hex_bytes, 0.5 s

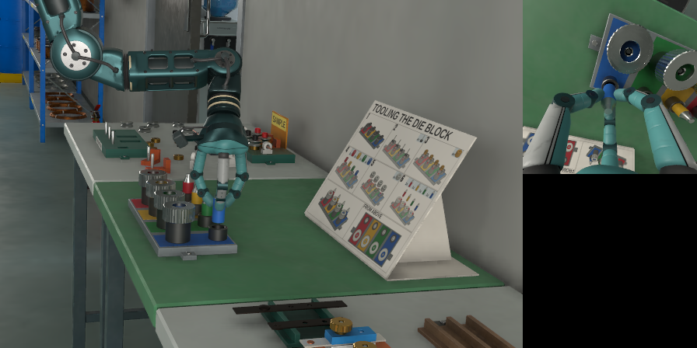R -52 405 1488, -1 100 0, -12 0 99, 17, tips 0 -18 152, 14 8 152, -14 8 152. Base. Camera 1296, 1 23 97, 100 -6 0

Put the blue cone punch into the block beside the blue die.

7F481B84A800800800FBE800800800800800800800800800800800800
